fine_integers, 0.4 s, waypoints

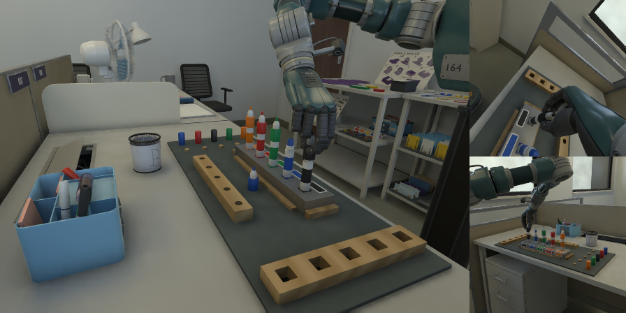R 503 -9 135, -2 -7 -100, 11 99 -7, 15, tips 12 33 126, 22 63 124, 4 64 123, -10 40 66, -21 39 59. Base. Camera 841 393 304, -38 -85 -36, -92 40 3
50341,-874,13538,-1718,-31171,1034,1535,1184,3332,12590,2235,6337,12432,407,6398,12315,-982,3992,6594,-2123,3870,5940,0,0,0

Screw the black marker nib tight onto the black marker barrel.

50312,-913,13304,-2237,-31148,929,1609,1186,3217,12592,2247,6444,12433,402,6503,12320,-990,4005,6530,-2101,3908,5926,-5,-16,0
